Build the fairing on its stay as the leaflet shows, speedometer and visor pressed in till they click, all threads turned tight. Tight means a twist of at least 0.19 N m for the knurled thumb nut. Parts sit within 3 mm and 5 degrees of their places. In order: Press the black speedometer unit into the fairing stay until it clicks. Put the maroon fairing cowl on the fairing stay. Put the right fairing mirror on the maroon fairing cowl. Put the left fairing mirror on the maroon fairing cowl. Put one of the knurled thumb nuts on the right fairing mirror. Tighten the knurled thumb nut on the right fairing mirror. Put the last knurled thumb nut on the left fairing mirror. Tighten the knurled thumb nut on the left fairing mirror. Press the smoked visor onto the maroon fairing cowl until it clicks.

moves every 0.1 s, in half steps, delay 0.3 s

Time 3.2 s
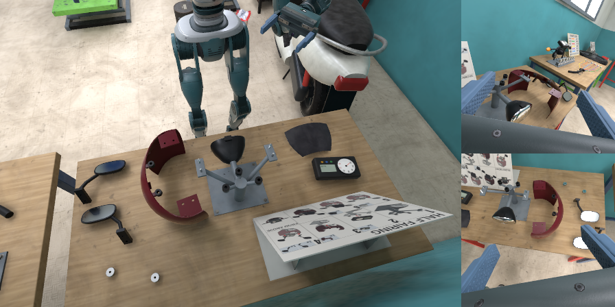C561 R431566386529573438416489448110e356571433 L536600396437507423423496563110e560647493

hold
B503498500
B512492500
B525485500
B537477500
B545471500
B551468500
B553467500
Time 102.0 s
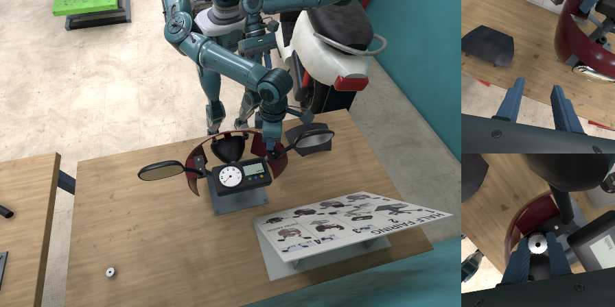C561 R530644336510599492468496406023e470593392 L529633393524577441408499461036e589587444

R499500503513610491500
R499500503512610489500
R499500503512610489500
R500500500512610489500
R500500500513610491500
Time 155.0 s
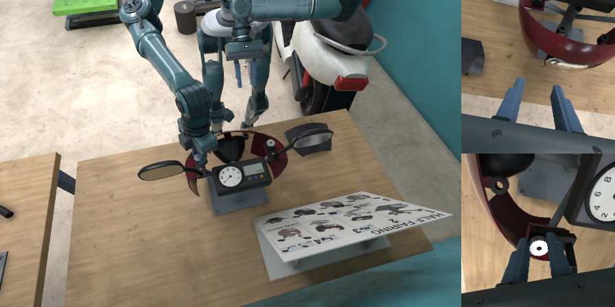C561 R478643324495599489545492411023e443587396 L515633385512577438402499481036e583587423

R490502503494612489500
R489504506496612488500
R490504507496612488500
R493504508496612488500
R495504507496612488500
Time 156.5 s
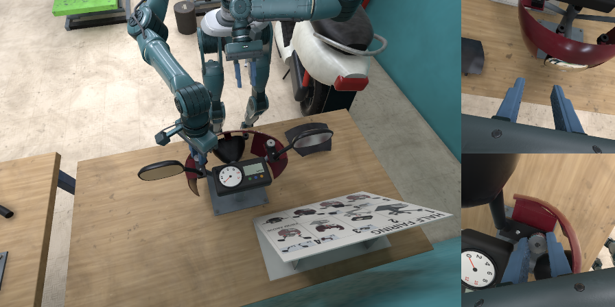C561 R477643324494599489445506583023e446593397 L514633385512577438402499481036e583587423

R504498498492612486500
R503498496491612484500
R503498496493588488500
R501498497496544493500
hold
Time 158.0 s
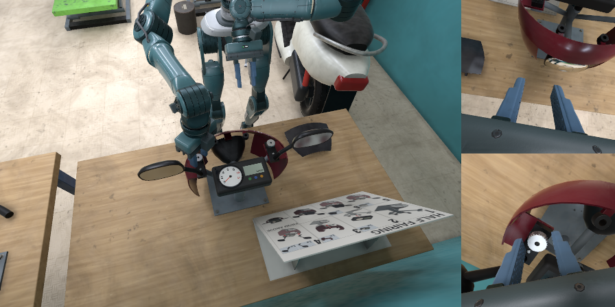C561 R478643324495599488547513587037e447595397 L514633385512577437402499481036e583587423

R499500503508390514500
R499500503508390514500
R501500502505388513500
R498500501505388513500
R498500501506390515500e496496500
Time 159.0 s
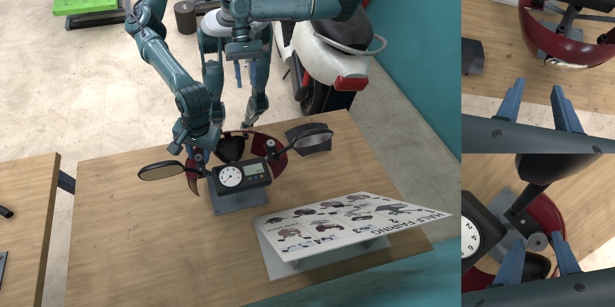C561 R477643325494599488400495508037e444591397 L514633385512577438402499481036e583587423

R497498499505388513500
R497500499508390514500
R499500498508390514500
R502500499505388513500
R499500498505388513500
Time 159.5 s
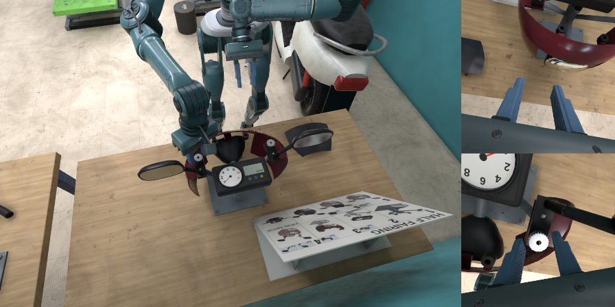C561 R476643324495599488441487421037e442589396 L514633385512577437402499481036e583587423

R497500499507390512500
R499500498508390514500
R501500497506388515500
R503500496505390513500
R501500497507390512500e504500500
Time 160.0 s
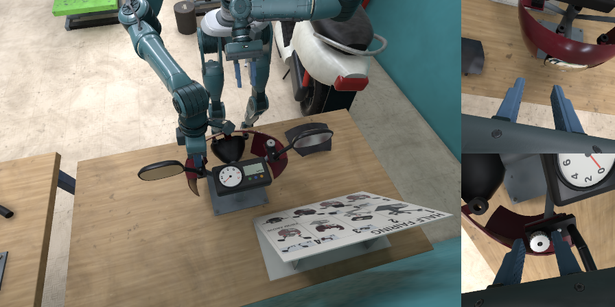C561 R476643324495599488536491407037e442587396 L514633385512577437402499481036e583587423

R502500499508390514500
R503502501507396512500
R502500499504432507500
R499500498502474504500
hold
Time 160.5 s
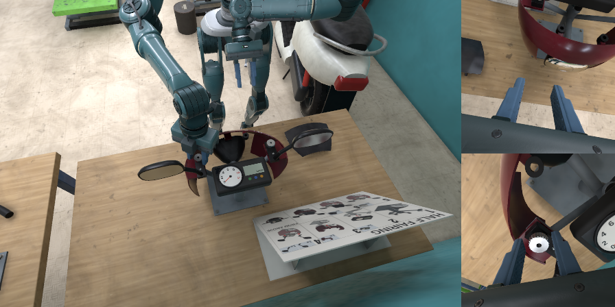C561 R477643323495599488598503479037e443586396 L514633385512577437402499481036e583587423

hold
R498500501500500500484
hold
R500500500
hold
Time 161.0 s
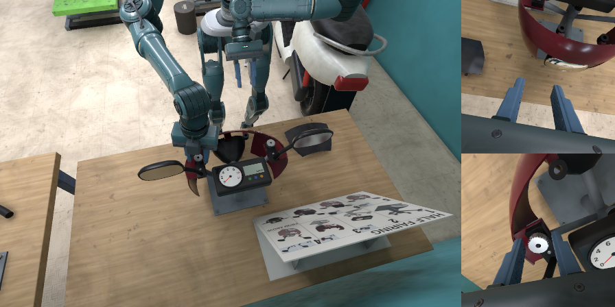C561 R477643323495599488599504490034e443585396 L514633385512577437402499481036e583587423

R498500501499508498500
R497500499497546495500
R497500499495586491496
R496500500493606488500
R496500502492612486500
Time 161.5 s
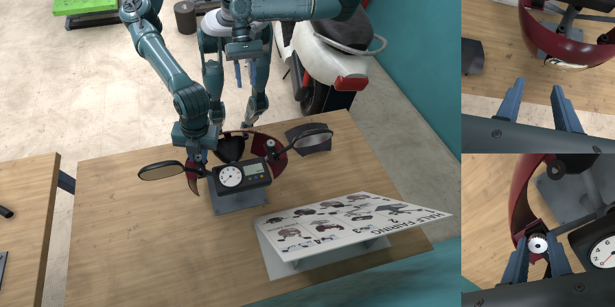C561 R477643323495599488598502478024e443586396 L514633385512577437402499481036e583587423

R496500502492612486500
R496500502494610485500
R497498504494610485500
R497498504493612488500
R500498504493612488500
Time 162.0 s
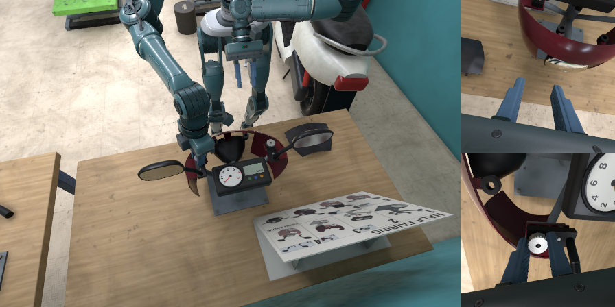C561 R477644323495599488536491407024e443587396 L514633385512577438402499481036e583587423

R500498504493612488500
R500498504492610486500
R502498504492610486500e499516503
R502498504493610488500
R501498502495612487500
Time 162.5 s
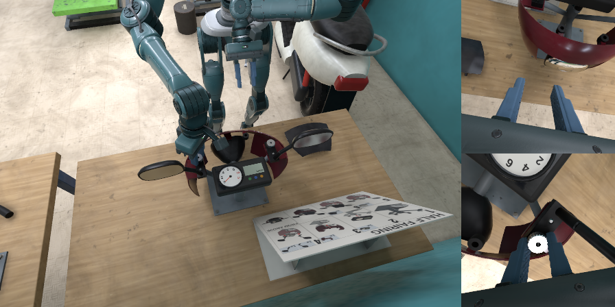C561 R476644324495599488440487421024e442589396 L514633385512577438402499481036e583587423

R501498502494612485500
R501498502492612486500
R501498502493612488500
R500498500495610487500
R500498500495610487500
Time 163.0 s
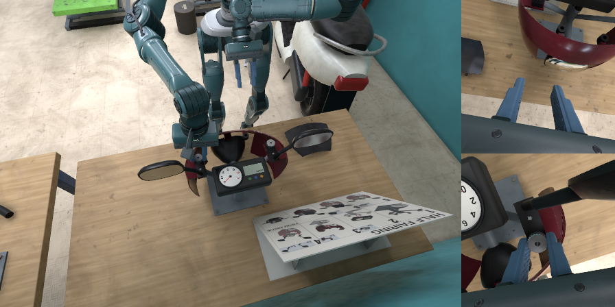C561 R477644324495599488400496508023e443592397 L514633385512577438402499481036e583587423

R500498500493610488500
R500498500492612486500
R500498500494612485500
R499498498494612485500
R499498498492612486500
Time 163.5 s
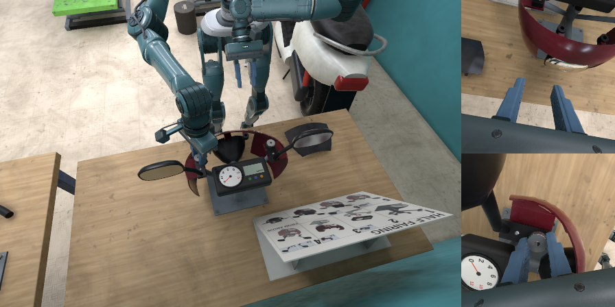C561 R478644324494599488453508588023e445593397 L514633385512577438402499481036e583587423

R499498498492612486500
R499498498493604488500
R499498498496566493500
R500498500498526496500
hold
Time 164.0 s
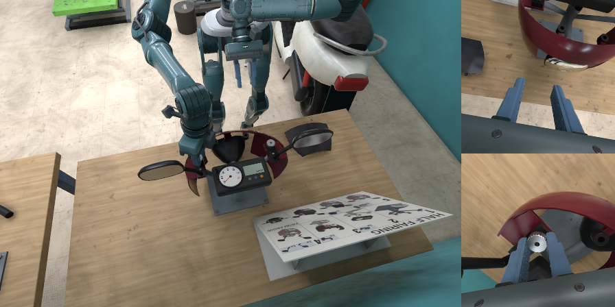C561 R478644324495599488548513587024e447595397 L514633385512577438402499481036e583587423

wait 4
R500496500
hold
hold
R500496500498500501513
hold
hold
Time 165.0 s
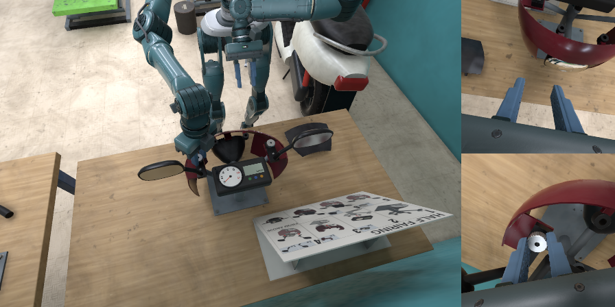C561 R478644324495599489558512580024e447595398 L514633385512577438402499481036e583587423

hold
R500502500502476504500
R501502502505434509500
R499500503507402512500
R499500503507390512500e494500501
